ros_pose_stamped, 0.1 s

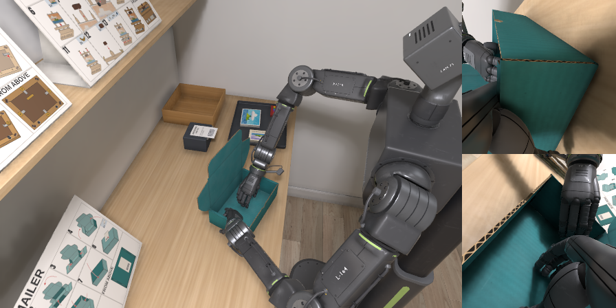R 452 -30 815, 2 0 -100, 23 97 0, 49, tips 13 9 104, 18 72 105, 4 70 105, -10 71 102, -23 73 92. L 495 119 825, 63 -5 -78, 10 100 1, 43, tips 13 -11 104, 18 -69 105, 4 -64 105, -11 -63 100, -24 -81 89. Base. Camera 252 688 1763, 27 -68 -69, -93 -38 1
right_pose: {position: {x: 0.4519, y: -0.0304, z: 0.8148}, orientation: {x: 0.114, y: 0.993, z: 0.001, w: 0.011}}
right_gripper: {position: 0.0491}
right_thumb: {thumb_x: 0.0125, thumb_y: 0.0094, thumb_z: 0.1043}
right_index: {index_x: 0.0177, index_y: 0.0718, index_z: 0.1053}
right_middle: {middle_x: 0.0040, middle_y: 0.0705, middle_z: 0.1051}
right_ring: {ring_x: -0.0103, ring_y: 0.0708, ring_z: 0.1022}
right_little: {little_x: -0.0232, little_y: 0.0729, little_z: 0.0916}
left_pose: {position: {x: 0.4950, y: 0.1188, z: 0.8253}, orientation: {x: 0.047, y: 0.941, z: -0.012, w: 0.335}}
left_gripper: {position: 0.0429}
left_thumb: {thumb_x: 0.0127, thumb_y: -0.0112, thumb_z: 0.1043}
left_index: {index_x: 0.0176, index_y: -0.0689, index_z: 0.1051}
left_middle: {middle_x: 0.0038, middle_y: -0.0644, middle_z: 0.1046}
left_ring: {ring_x: -0.0114, ring_y: -0.0628, ring_z: 0.1004}
left_little: {little_x: -0.0237, little_y: -0.0809, little_z: 0.0895}
base: {forward: 0.0000, left: 0.0000, turn_left: 0.000}

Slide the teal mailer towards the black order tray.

right_pose: {position: {x: 0.4500, y: -0.0334, z: 0.8024}, orientation: {x: 0.114, y: 0.993, z: 0.002, w: 0.009}}
right_gripper: {position: 0.0549}
right_thumb: {thumb_x: 0.0182, thumb_y: 0.0029, thumb_z: 0.1050}
right_index: {index_x: 0.0178, index_y: 0.0688, index_z: 0.1053}
right_middle: {middle_x: 0.0040, middle_y: 0.0713, middle_z: 0.1052}
right_ring: {ring_x: -0.0102, ring_y: 0.0708, ring_z: 0.1022}
right_little: {little_x: -0.0232, little_y: 0.0727, little_z: 0.0911}
left_pose: {position: {x: 0.4956, y: 0.1193, z: 0.8161}, orientation: {x: 0.053, y: 0.939, z: -0.022, w: 0.339}}
left_gripper: {position: 0.0396}
left_thumb: {thumb_x: 0.0127, thumb_y: -0.0132, thumb_z: 0.1043}
left_index: {index_x: 0.0176, index_y: -0.0651, index_z: 0.1049}
left_middle: {middle_x: 0.0038, middle_y: -0.0649, middle_z: 0.1049}
left_ring: {ring_x: -0.0107, ring_y: -0.0646, ring_z: 0.1010}
left_little: {little_x: -0.0237, little_y: -0.0789, little_z: 0.0905}
